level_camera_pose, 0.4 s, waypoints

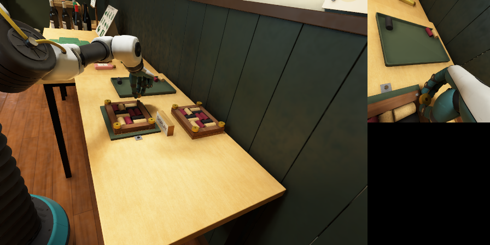R -133 355 736, 0 100 0, 31 0 95, 17, tips 15 29 124, 24 60 126, 6 61 125, -10 40 61, -21 39 55. Base. Camera 430, 8 53 84, 99 -15 0
R467589434500600500531500595017t500500500i500500500m500500500r500500500l500500500 B500500500

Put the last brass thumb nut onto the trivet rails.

R466589436500600500489500599002t502512497i499493498m500495498r500501497l500501498
